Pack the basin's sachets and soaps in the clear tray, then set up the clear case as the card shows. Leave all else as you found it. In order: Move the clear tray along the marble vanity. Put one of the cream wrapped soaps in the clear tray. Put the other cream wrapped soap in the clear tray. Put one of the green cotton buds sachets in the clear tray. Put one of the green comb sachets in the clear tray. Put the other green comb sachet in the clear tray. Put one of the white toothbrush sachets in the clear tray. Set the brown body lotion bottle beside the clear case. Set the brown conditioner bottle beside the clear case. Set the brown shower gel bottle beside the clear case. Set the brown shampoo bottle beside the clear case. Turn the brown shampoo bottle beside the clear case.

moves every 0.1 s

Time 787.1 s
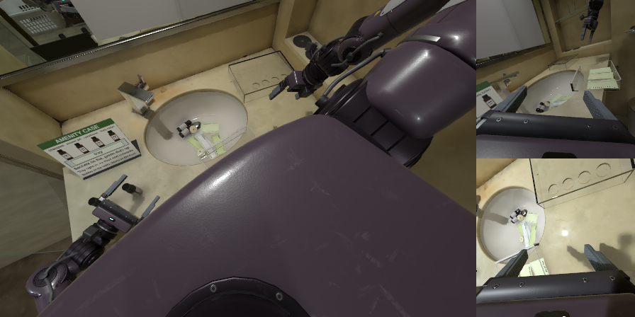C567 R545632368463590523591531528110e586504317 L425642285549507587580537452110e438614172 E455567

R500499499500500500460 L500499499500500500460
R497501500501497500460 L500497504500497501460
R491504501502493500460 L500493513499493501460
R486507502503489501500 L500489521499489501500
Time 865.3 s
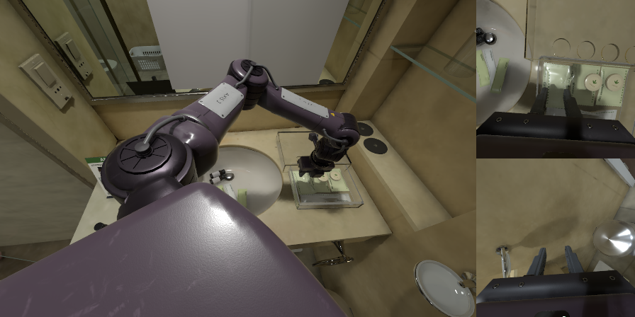C552 R590654211580558518451579464036e524597127 L570655349500598522600499503030e504557349 E557552

L456496504500501499500e460493515
L453505504500501499500e458498512
L455513503500500499500e459503509
L459521503500500499500e465506505
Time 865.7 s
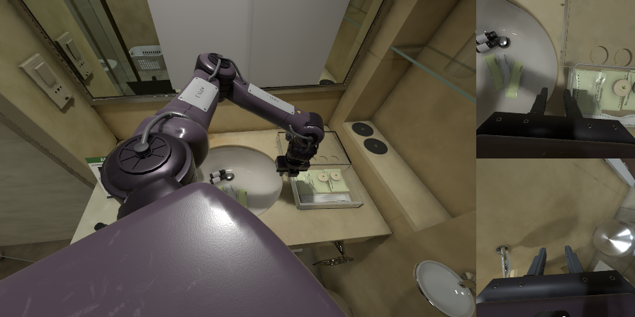C552 R591654211580558518451579464036e525597127 L549658350503598522600497501030e486556354 E557552

L462529503500501498500e469507502
L465533502e472510501
L466535502500501499500e478511499
L467537502500500498500
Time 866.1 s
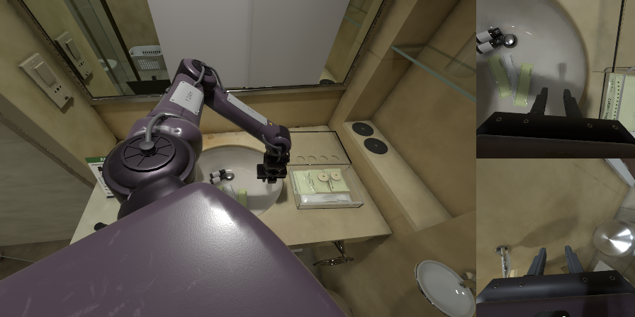C552 R591654211580558518451579464036e525597127 L533673352505597522600495500030e474560354 E557552

L468537502501500498500
L468537503501501498500
L468537502
L468537502500501498500
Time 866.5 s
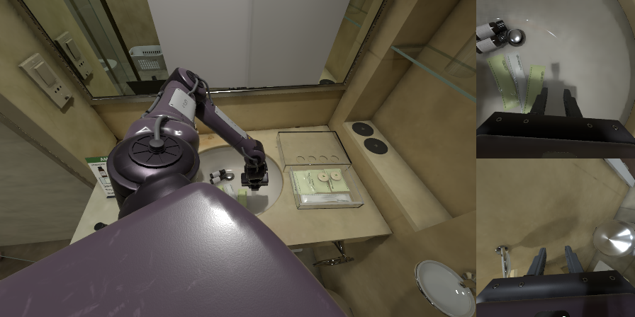C552 R591654211580558518451579464036e525597127 L521688353507597522600493500030e466565353 E557552

L469535502e488514495
L471532502501500498500
L476527502
L482521501500501499500
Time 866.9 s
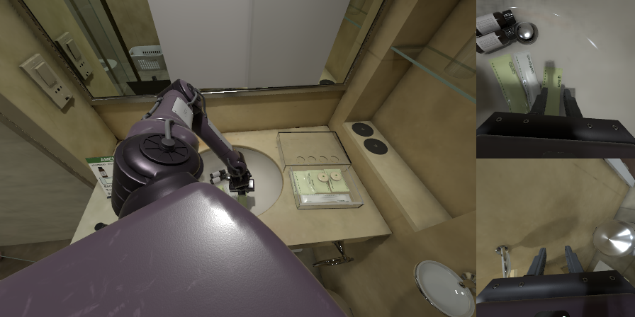C552 R591654211580558518451579463036e525597127 L508705354510597523600490499030e463571351 E557552

L490511500
hold
hold
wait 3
L501499498
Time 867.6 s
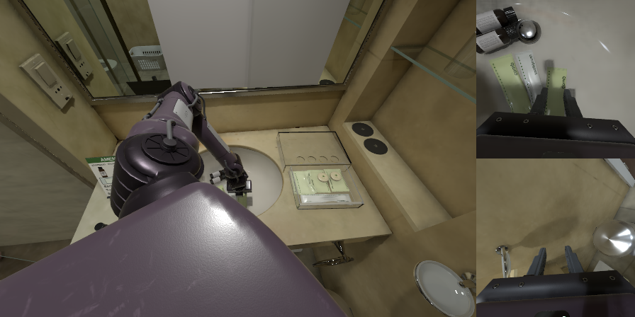C552 R591654211580558518451579464036e525597127 L506707355510597523599490498030e463572351 E557552

hold
hold
hold
L500506501496500500500
L501513502491501500500
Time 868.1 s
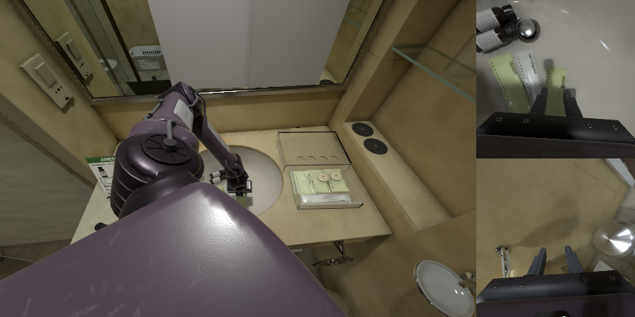C552 R591654211580558518451579464036e525597127 L506707354510597522599490498030e464573351 E557552

L502518503487501500500
L502519503484502500500
L502516501484502500500
L501513498485501501500
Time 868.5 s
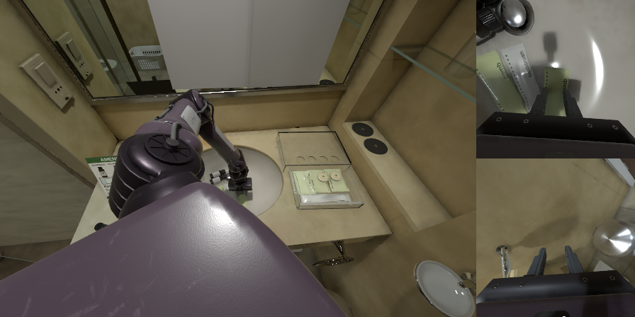C552 R591654211580558518451579463036e525597127 L507716356510599498599490498030e469578350 E557552

L500509497488501501500
L500505496492501500500
L500502497
hold
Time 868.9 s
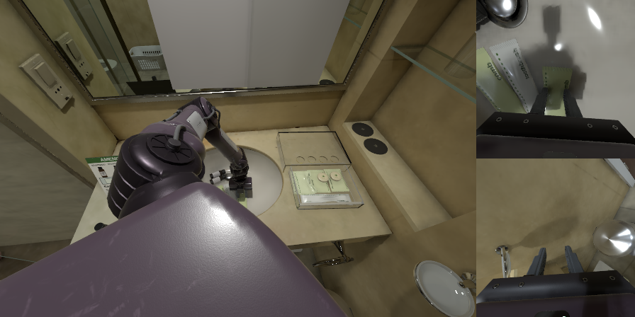C552 R591654211580558518451579464036e525597127 L507719355510598484599490498030e473582348 E557552

hold
L500499499500500500490
L500499499500500500490
L500499500500500500490
L500499499500500500490
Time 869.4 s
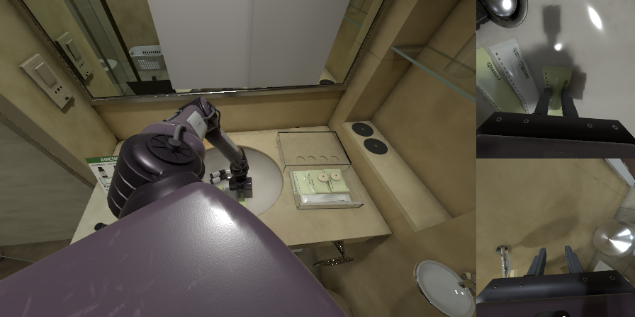C552 R591654211580558518451579463036e525597127 L507719355510598484599490498020e473582348 E557552

L500499499500500500490
L500499499500500500490
L500500499501500500493
hold
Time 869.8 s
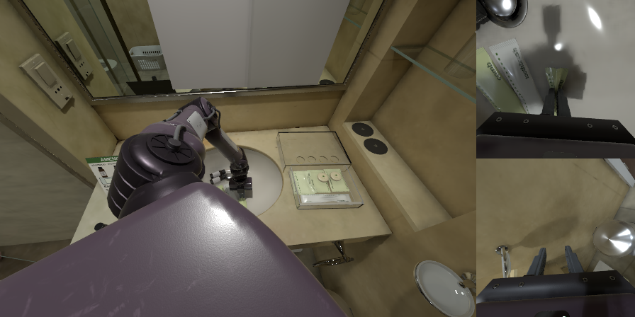C552 R591654211580558518451579464036e525597127 L507719355509598485599490498003e473582348 E557552

L500499499
hold
hold
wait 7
L500498499
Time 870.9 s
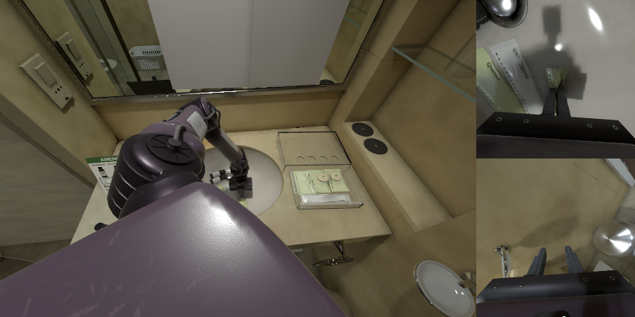C552 R591654211580558518451579464036e525597127 L507719355509598485599490498003e473582348 E557552

L499491500501500500500
L499482502504500500500
L499473502507499500500
L500468501508499499500
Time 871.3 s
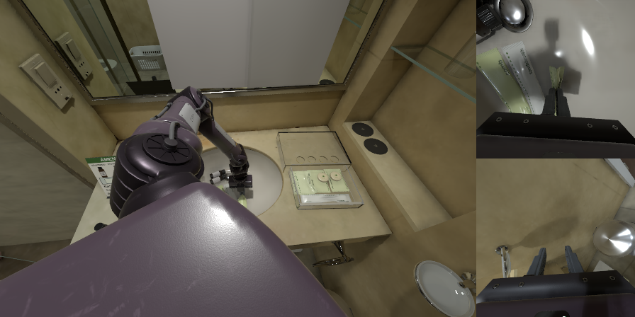C552 R591654211580557518451579463036e525597127 L507712355510599491600490498003e468576350 E557552

L500468501509499499500
L500472501508499500500
L500483500505500500500
R500500499 L500494500502500500500
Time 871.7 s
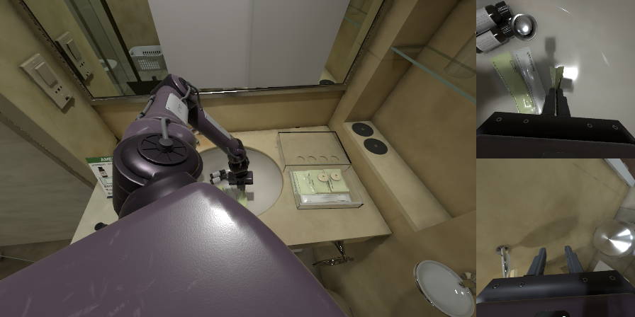C552 R591654211580557518451579464036e525597127 L507701356510599502599490498003e460568352 E557552

hold
hold
hold
hold
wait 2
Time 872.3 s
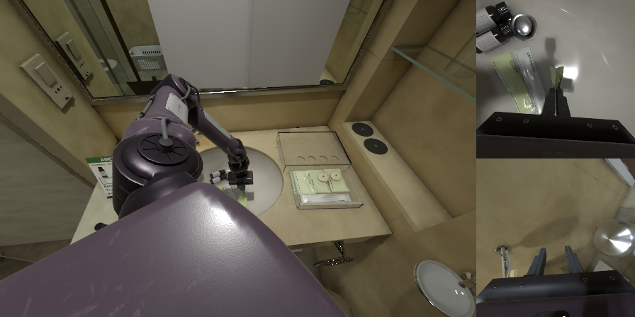C552 R591654211580558518451579464036e525597127 L507701356510599502599490498003e460568351 E557552

hold
hold
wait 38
L507490498501504499500
L514479497503509499500
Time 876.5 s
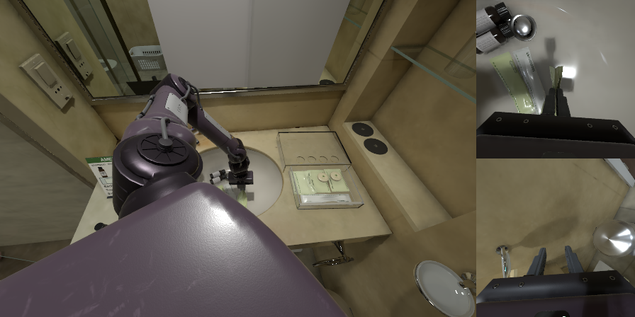C552 R591654211580558518451579463036e525597127 L508700356510599502599490497003e459567351 E557552

L520470496504513498500
L524464495504516497500
L526461495505517497500
L527461495505518497500
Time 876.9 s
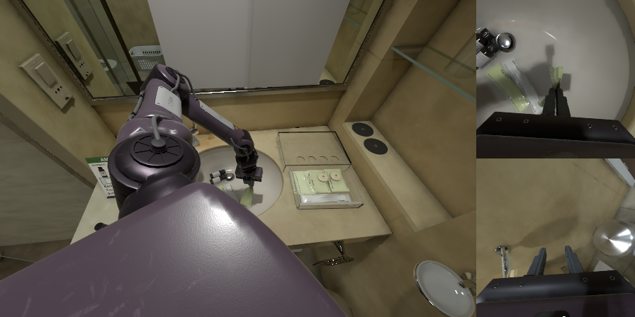C552 R591654211580557518451579464036e525597127 L519684355516599506595486472003e455562352 E557552

L527460495505518498500
L528460495505518498500
L528460495505518497500
L527460494504518497500e501489502
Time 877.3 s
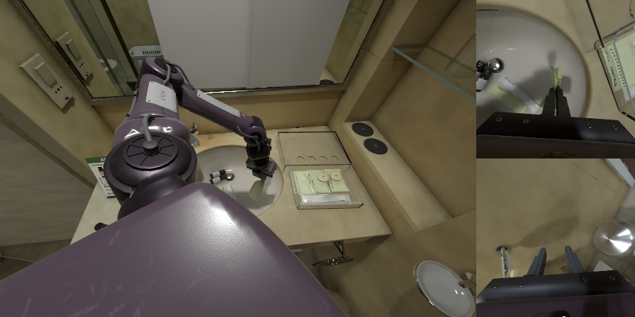C552 R591654211580558518451579463036e525597127 L531667353522597508583486446003e454557352 E557552

L528461494504518497500e506490502
L530462494505518497500e508492503
L532467493505518497500e514492504
L536472493505518497500e521493505
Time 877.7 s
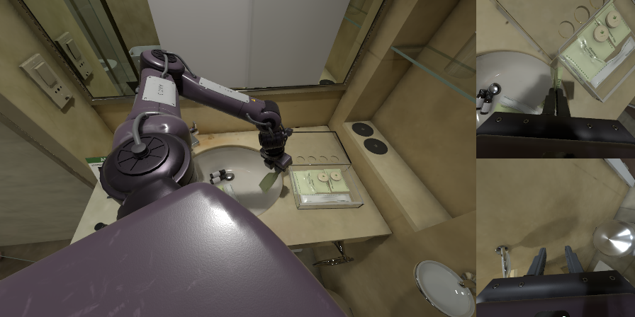C552 R591654211580558518451579464036e525597127 L545650351529595508564487424003e457553353 E557552

L541478492505517497500
L544482491505517497500
L545484491505518497500
L545485491505518497500
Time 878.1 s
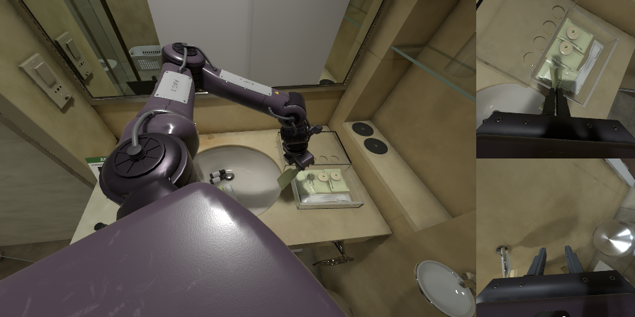C552 R591654211580558518451579464036e525597127 L561642348534594507543491410003e471551355 E557552

L546486490505518497500
L545488490505518497500
L540495491504516497500
L534504493503513497500
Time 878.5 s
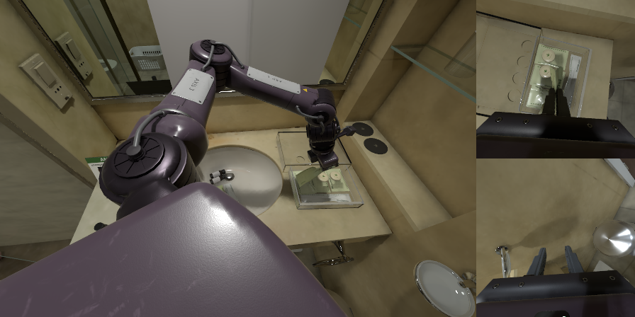C552 R591654211580558518451579464036e525597127 L584638344540592503514497401003e486550354 E557552

L526516495503509498500
L519525497502506498500
L515531498
L513534500e523515492
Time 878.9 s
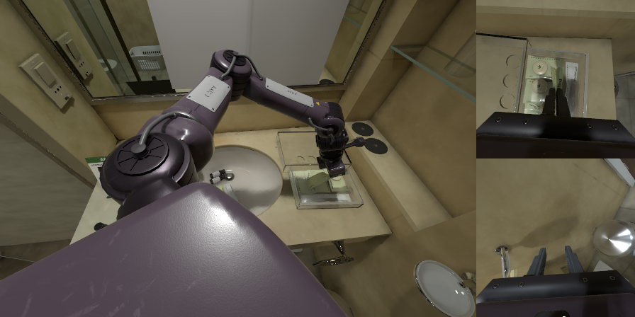C552 R590654211580558518451579464036e525597127 L594648342542591501503500400003e496555352 E557552

L515533500
L517531500
L515528500
L513524500
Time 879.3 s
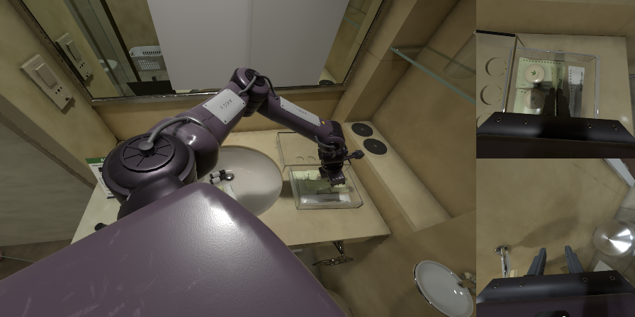C552 R590655211580558518451579464036e524597127 L601663343542591501503500400003e506563347 E557552

L509518500
L505511499500500500525
L502505499
hold
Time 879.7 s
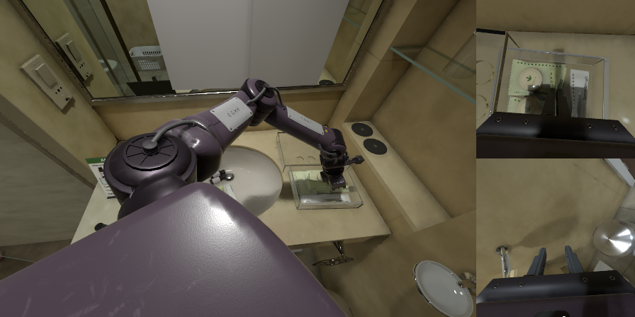C552 R590655211580558518451579464036e524597127 L604669342542591501503499400003e511566344 E557552

hold
hold
hold
hold
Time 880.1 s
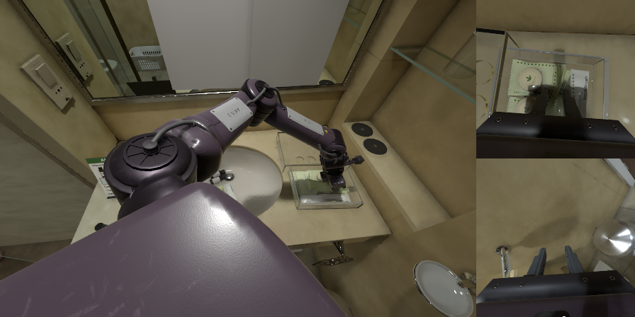C552 R590655211580558518451579464036e524597127 L604669342542591501503500400028e511567344 E557552

hold
L499499500
hold
L498499501
hold
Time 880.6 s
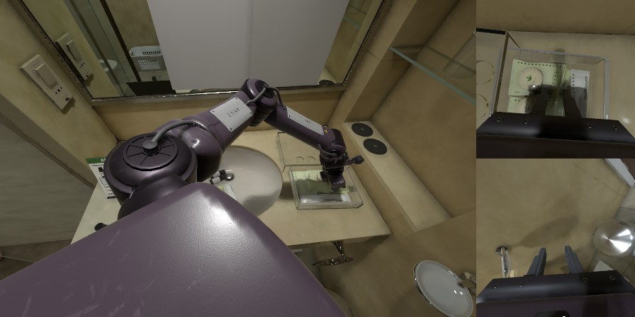C552 R590655211580558518451579464036e524597127 L604669343542591501503500400028e510566344 E557552

hold
hold
hold
hold
